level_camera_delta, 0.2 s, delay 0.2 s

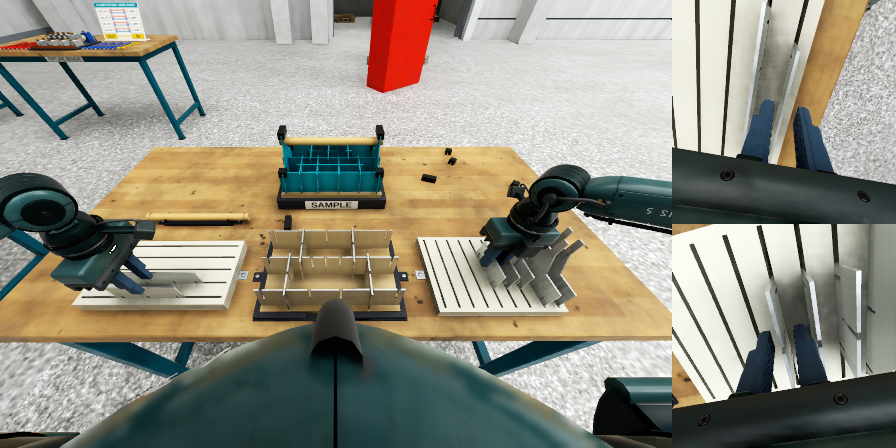R 353 443 288, 0 100 0, 100 0 1, 20. L -381 409 218, 0 100 0, 0 0 -100, 20. Base. Head 0 48. Camera 507, 0 74 67, 100 0 0

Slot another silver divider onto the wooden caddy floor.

R500500500500500500481 L500500500 B500500500
